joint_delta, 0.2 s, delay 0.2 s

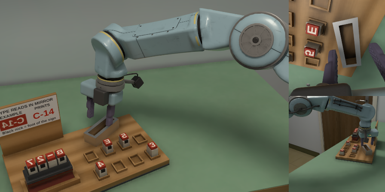R joints 33 70 26 43 -38 82 -108, 715 -269 875, 8 16 -98, 91 -41 1, 50. Torso joints 522. Base. Camera 519 396 1397, 13 -83 -55, -99 -15 0

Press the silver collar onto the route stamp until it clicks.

R499508497503500492504500 B500500500
